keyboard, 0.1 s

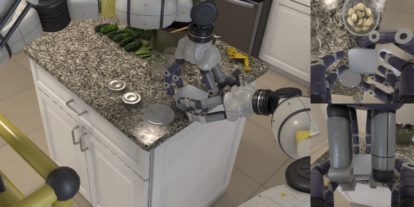R 186 822 1041, -74 39 55, 60 0 80, 130, tips 29 -78 234, 29 78 234, -29 58 235, -29 -58 235. L 169 818 1055, 0 100 0, 80 0 -60, 124, tips 29 75 235, 29 -75 235, -29 -74 235, -29 74 235. Camera 1783, 2 64 77, 100 -4 0

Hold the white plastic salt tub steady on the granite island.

L> x1
